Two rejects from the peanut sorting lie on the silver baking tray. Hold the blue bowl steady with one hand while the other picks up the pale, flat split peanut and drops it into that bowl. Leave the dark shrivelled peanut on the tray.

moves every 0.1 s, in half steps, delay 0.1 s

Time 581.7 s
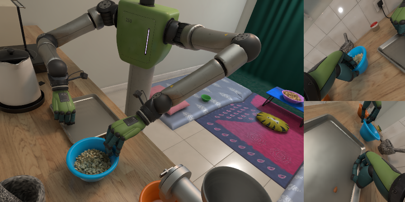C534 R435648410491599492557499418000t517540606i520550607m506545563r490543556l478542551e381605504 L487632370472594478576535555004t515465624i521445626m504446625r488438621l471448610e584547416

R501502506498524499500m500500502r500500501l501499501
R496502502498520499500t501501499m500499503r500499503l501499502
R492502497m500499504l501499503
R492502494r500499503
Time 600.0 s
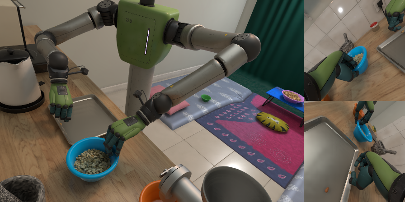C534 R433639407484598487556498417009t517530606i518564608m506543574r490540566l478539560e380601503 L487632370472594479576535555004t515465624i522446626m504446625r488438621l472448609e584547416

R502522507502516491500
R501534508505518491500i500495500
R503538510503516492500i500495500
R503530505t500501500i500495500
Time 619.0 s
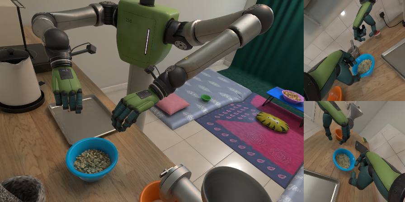C534 R455606380507599488551486415010t517529606i518565608m506543574r490540566l478539559e394573477 L494609375472594479576535555035t515478624i521428625m504428626r488428622l473426609e590526428

done
